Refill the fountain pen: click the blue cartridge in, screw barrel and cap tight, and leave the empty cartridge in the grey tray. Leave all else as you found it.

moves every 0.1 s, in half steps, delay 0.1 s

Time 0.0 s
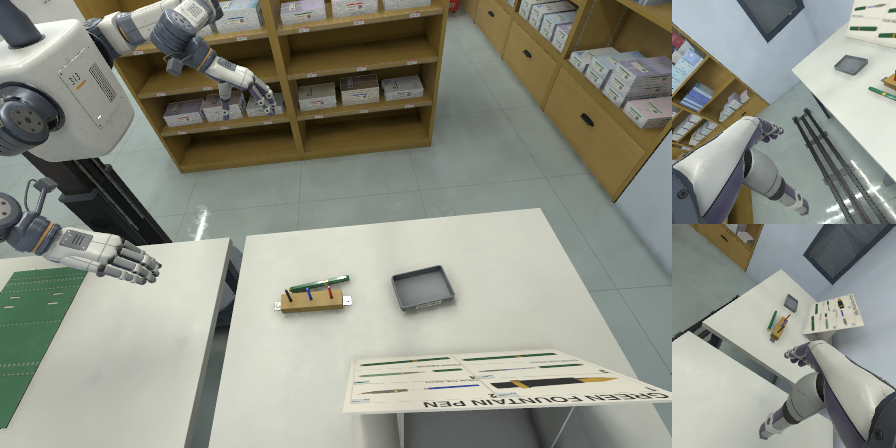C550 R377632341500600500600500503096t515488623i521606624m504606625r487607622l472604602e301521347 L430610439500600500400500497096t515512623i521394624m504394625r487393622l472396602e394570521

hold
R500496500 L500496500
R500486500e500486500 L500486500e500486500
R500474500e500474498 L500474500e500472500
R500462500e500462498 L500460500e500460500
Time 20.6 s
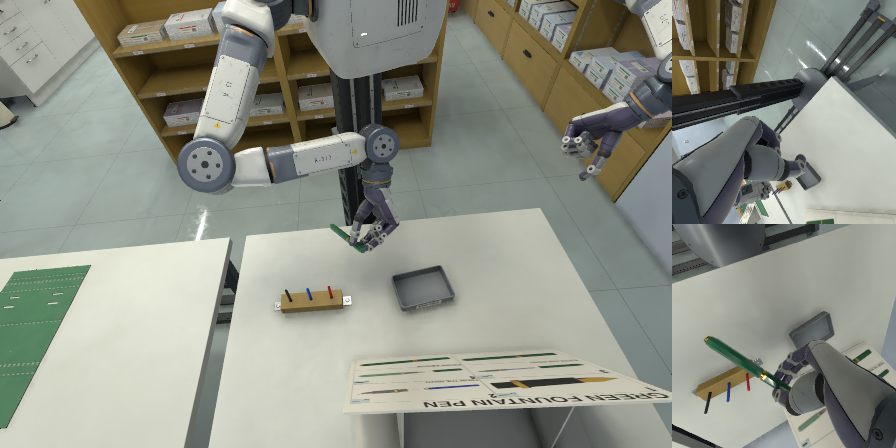C550 R496649361442554439568573499010t515534624i524558625m507558625r490543556l478542551e430594368 L608628383450570449528457414000t537464622i521458564m505460564r490463559l478463555e650566464

R537472499457544432500
R539470501460540429500
R541470500463538423500
R541470500467534422500e491530537
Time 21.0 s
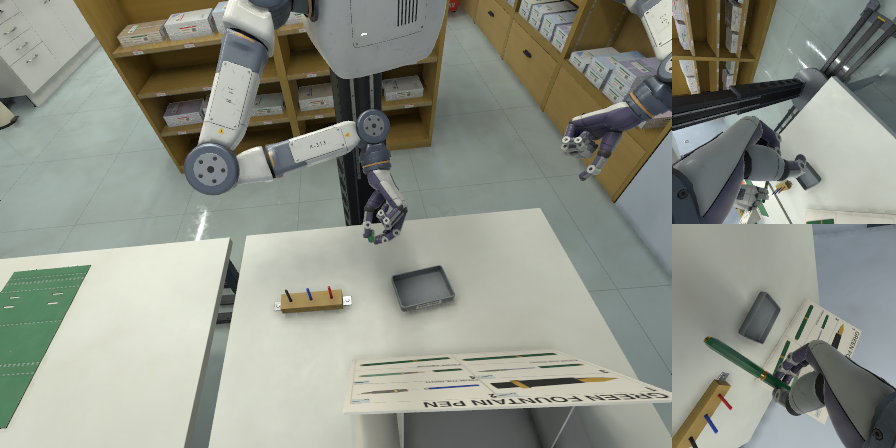C550 R504643361452563439587526458010t515534624i524558625m507558625r490543556l478542551e428600375 L608628383450570449528457414000t537464622i521458564m505460564r490463559l478463555e650566464

R545470499472530418500e492528535
R549470500473524416500e498530535
R556470501474522412500e505536538
R562470501477518413500e519536535
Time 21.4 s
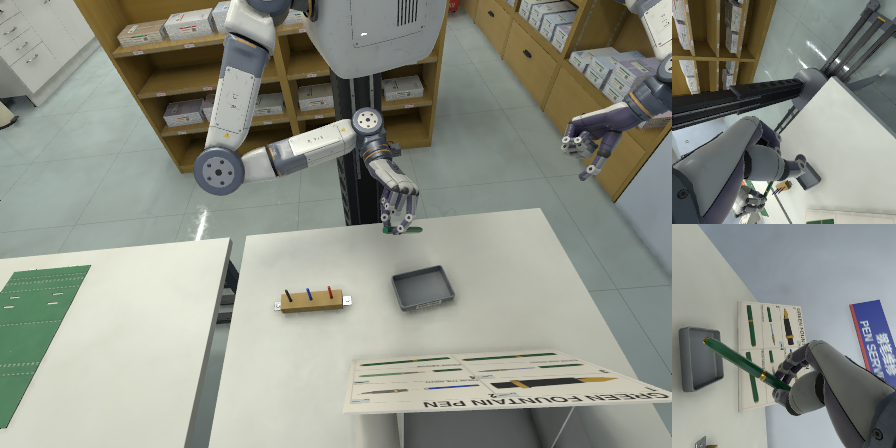C550 R515636361480571433572465441010t515534624i524558625m507558625r490543556l478542551e427607382 L608628383450570449528457414000t537464622i521458564m505460564r490463559l478463555e650566464

R576466500479512413500e538538530
R582466501480508418500e553538524
R558478500487504446500
R523492501
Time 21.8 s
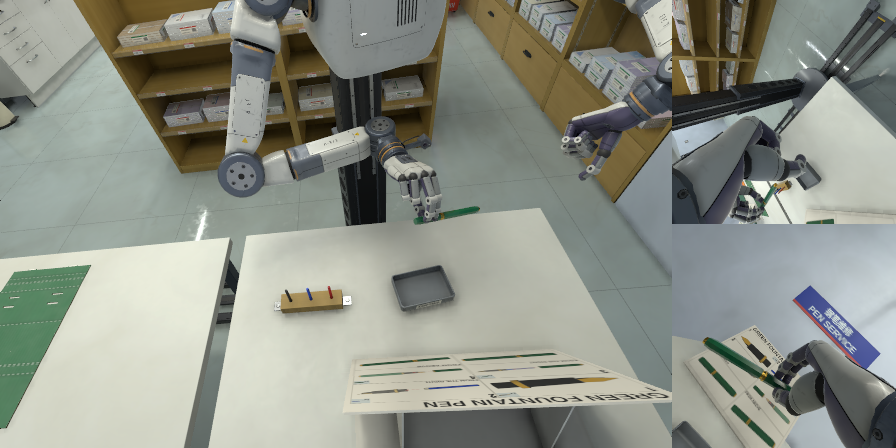C550 R532629361515562423533424444010t515534624i524558625m507558626r490543556l478542551e434615389 L608628383450570449528457414000t537464622i521458564m505460564r490463559l478463555e650566464

hold
hold
hold
hold
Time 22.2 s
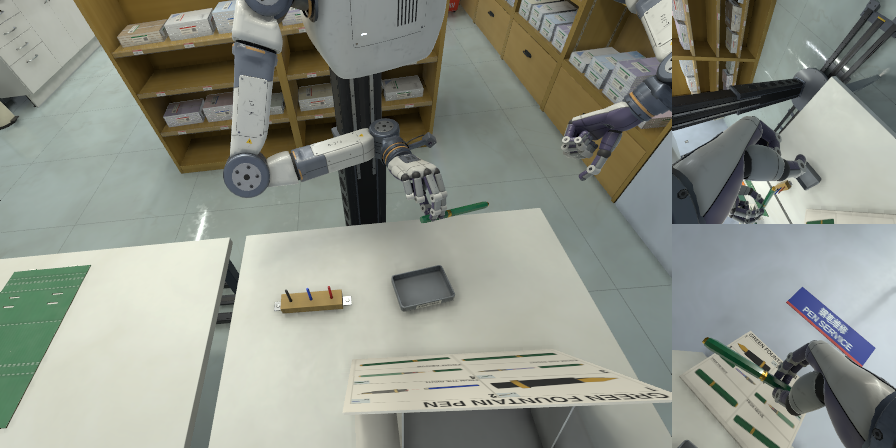C550 R533629361517561423530422445010t515534624i524558625m507558626r490543556l478542551e436616390 L608628383450570449528457414000t537464622i521458564m505460564r490463559l478463555e650566464

hold
B500499496
B498494483
B496488465
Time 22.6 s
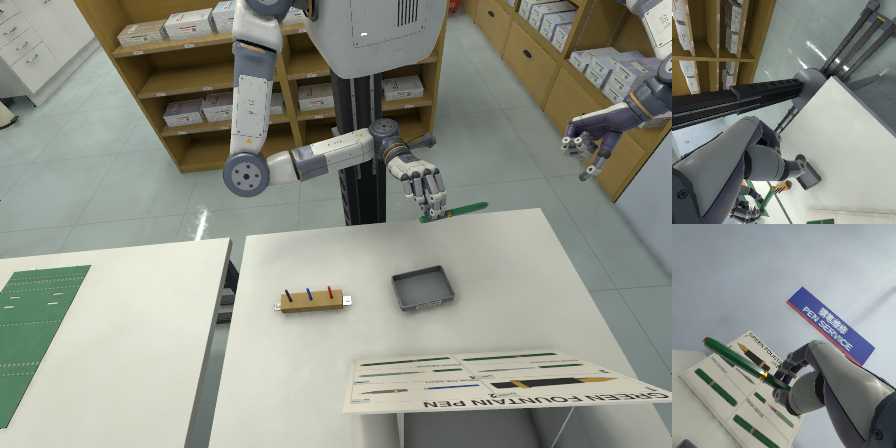C550 R532629361516561422530422445010t515534624i524558625m507558626r490543556l478542551e436616390 L608628382449570449527457414000t537464622i521458564m505460564r490463559l478463555e649566463

B495482448
B495479438
B496478435
B497479439
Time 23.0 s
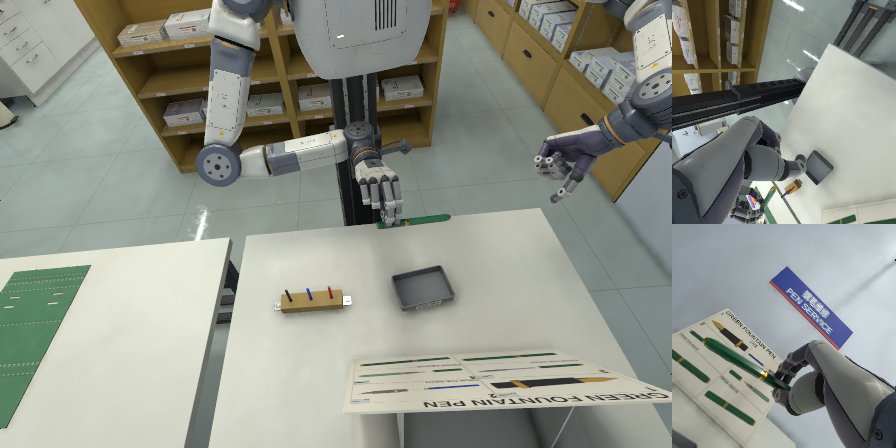C550 R507629358504561421521422441010t515534624i524558625m507558626r490543556l478542551e419616400 L585628368442570458513457411000t537464622i521458564m505460564r490463559l478463555e641566444

B498483449
B499488465
B500495483
hold
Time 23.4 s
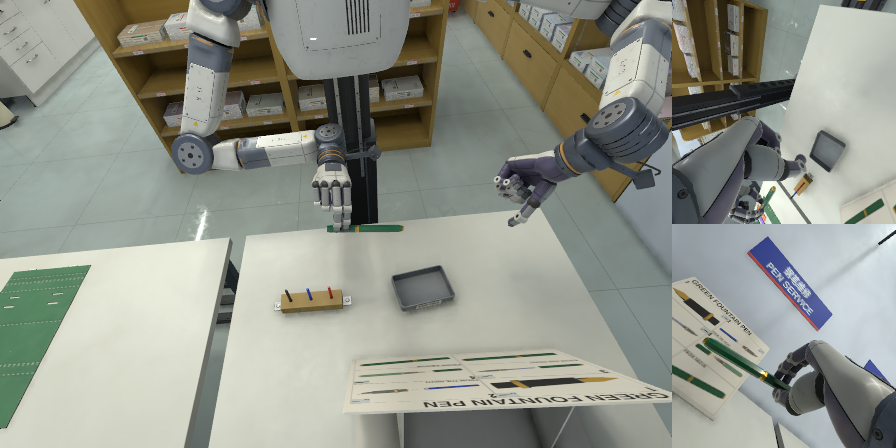C550 R485629358493561421512422438010t515534624i524558625m507558626r490543556l478542551e403616413 L564628357437570466501457410000t537464622i521458564m505460564r490463559l478463555e628566422

hold
hold
hold
hold
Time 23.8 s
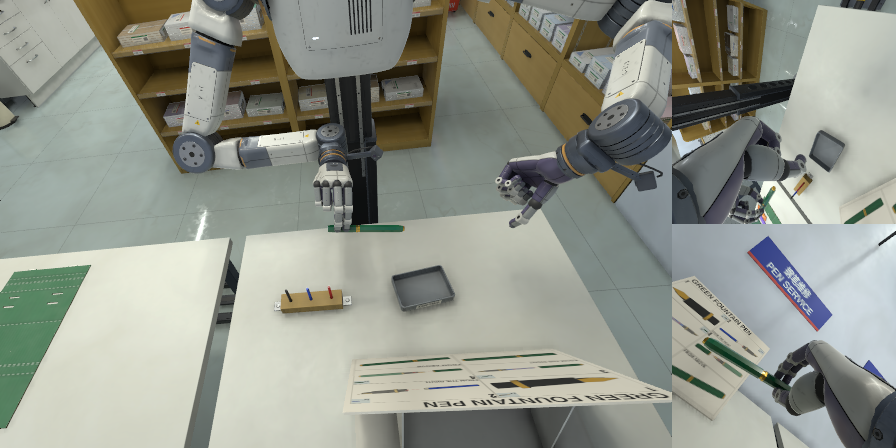C550 R487629358493561421513422438010t515534624i524558625m507558626r490543556l478542551e402616413 L566628357437570466502457410000t537464622i521458564m505460564r490463559l478463555e628566422

hold
hold
hold
hold
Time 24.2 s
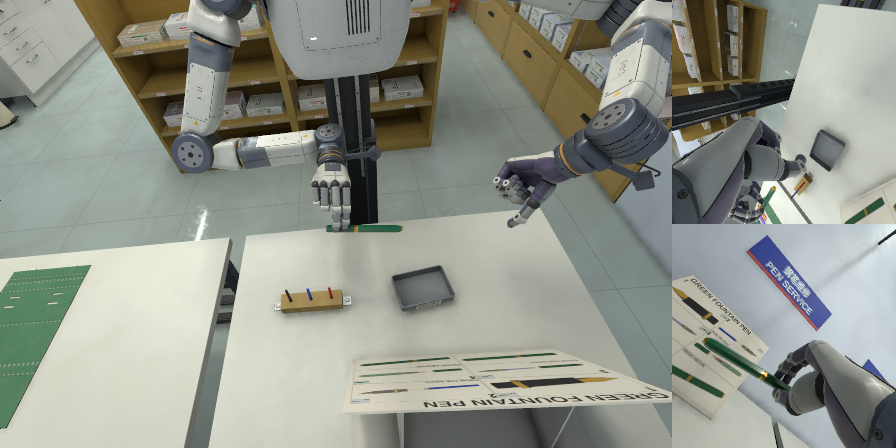C550 R486629358493561421512422438010t515534624i524558625m507558626r490543556l478542551e402616414 L565628357437570466501457410000t537464622i521458564m505460564r490463559l478463555e628566422

hold
Rt501518494i499491497m499490495
L485502499
L446514499
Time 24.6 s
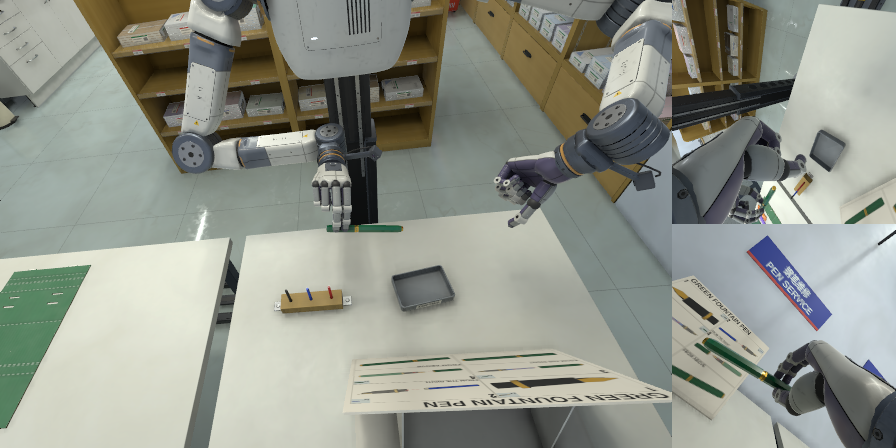C550 R486629358493561421512422438010t515534624i524558625m506558625r490543556l478542551e402616414 L565628357437570466502457410000t537464622i521458564m505460564r490463559l478463555e628566422

L407524498498498500500
L386528497496498501500
L384526497494498501500
L386522497494498501500
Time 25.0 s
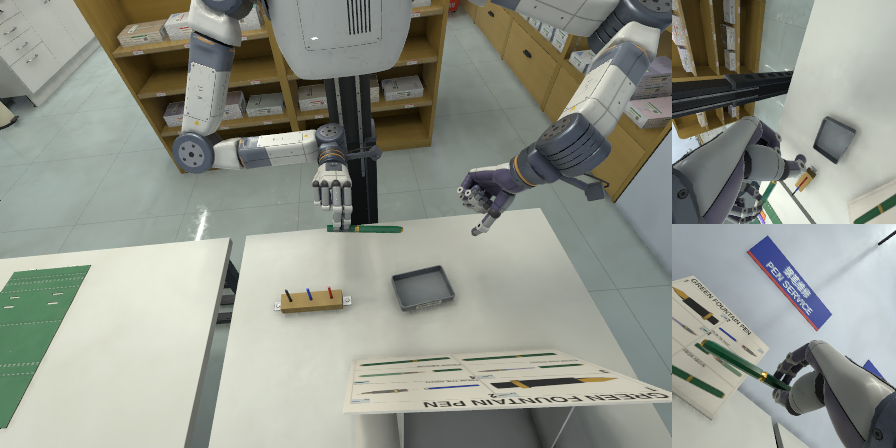C550 R486629358493561421513422438010t515533624i525557625m506558625r490543556l478542551e402616414 L545633356437569464502455410000t537464622i521458564m505460564r490463559l478463555e623572415

L388518498494498499500
L386512499494500499500
L399508498
L442502498498500499500
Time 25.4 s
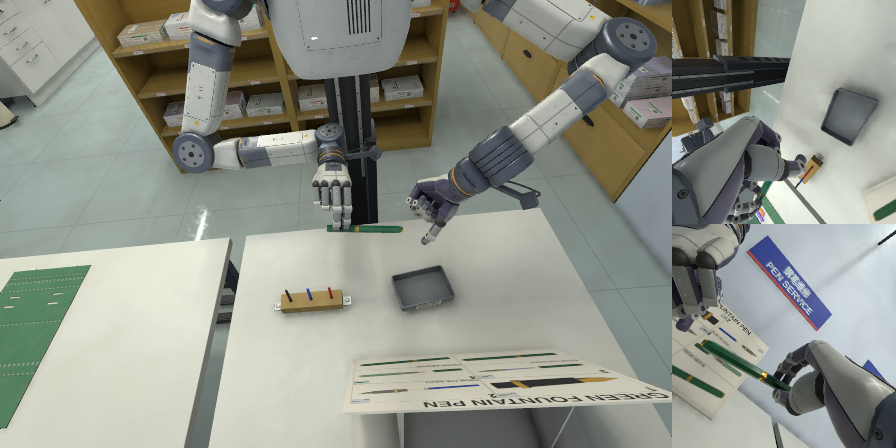C550 R486629358493561421513422438010t515533624i525557625m506558625r490543556l478542551e402616414 L521636356437567461503452412000t537464622i521458564m505460564r490463559l478463555e613580404

hold
L502500501
Rt502519493i498492497
hold
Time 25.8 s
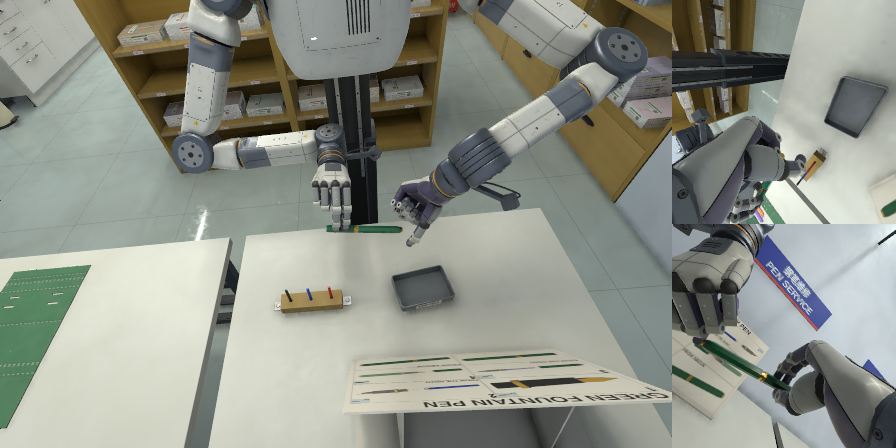C550 R486629358493561421513422438010t515533624i525557625m506558625r490543556l478542551e402616414 L517637356438568460502451413000t537464622i521458564m505460564r490463559l478463555e609583401

hold
L485502499499500506500
L473504500498500511500
L467502502500500508500
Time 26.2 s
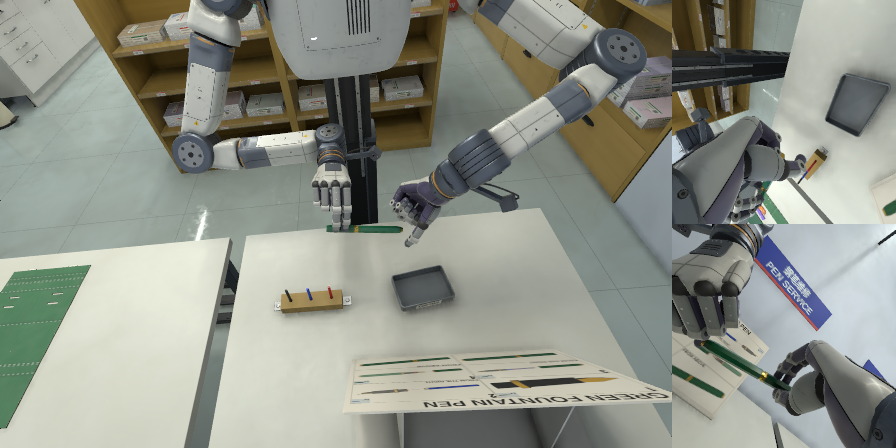C550 R486629358493561421512422438010t515533624i524558625m506558625r490543556l478542551e402616414 L515637356436566460504451413000t537464622i521458564m505460564r490463559l478463555e609583401

L467496500
L465494498e480500478
L467494498
L479494499
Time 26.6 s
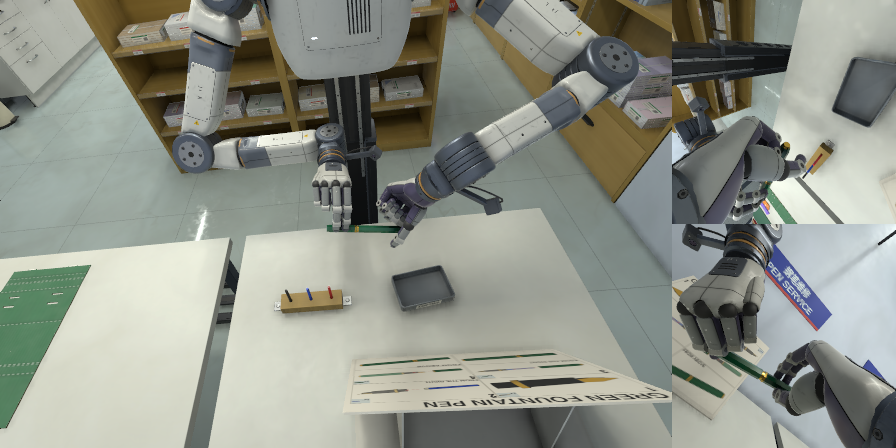C550 R486629358493561421513422438010t515533624i524558625m506558625r490543556l478542551e402616414 L508636355434564460505451413000t537464622i521458564m505460564r490463559l478463555e606585398

hold
L500500502
hold
hold
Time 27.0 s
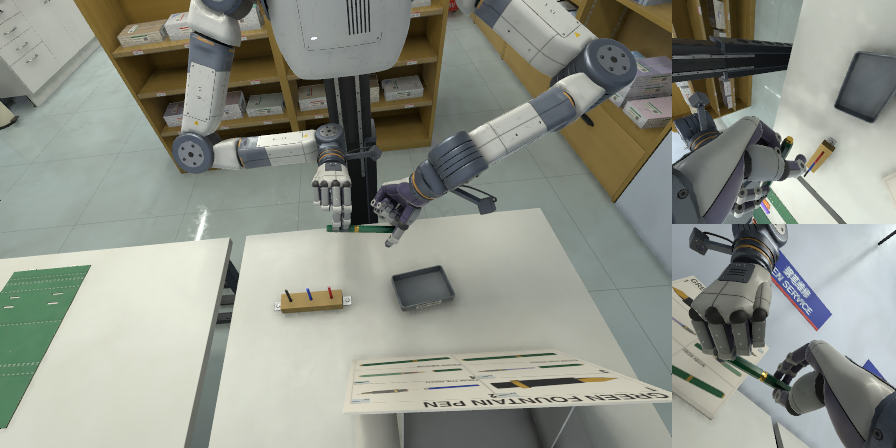C550 R486629358493561421513422438010t515533624i524558625m506558625r490543556l478542551e402616414 L506636356435564460505451413000t537464622i521458564m505460564r490463559l478463555e604585396

hold
Lt498480489
Lt497472482
Lt498476483
